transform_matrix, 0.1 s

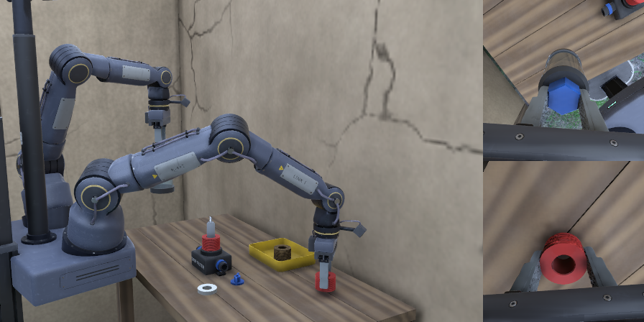R 525 -528 40, 0 0 -100, -84 -54 0, 52. L 413 80 341, 0 0 -100, -72 -70 0, 37. Base. Camera -491 -1358 589, 65 74 -18, 75 -66 -1
right matrix: 0.540 -0.841 -0.001 0.525 -0.841 -0.540 0.002 -0.528 -0.002 0.000 -1.000 0.040; gripper: 0.052
left matrix: 0.695 -0.719 -0.002 0.413 -0.719 -0.695 -0.003 0.080 0.001 0.004 -1.000 0.341; gripper: 0.037
base: 0.000 0.000 0.000

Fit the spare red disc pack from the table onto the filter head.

right matrix: 0.556 -0.831 -0.004 0.522 -0.831 -0.556 0.004 -0.518 -0.006 0.001 -1.000 0.091; gripper: 0.042
left matrix: 0.695 -0.719 -0.002 0.412 -0.719 -0.695 -0.004 0.080 0.002 0.004 -1.000 0.341; gripper: 0.027
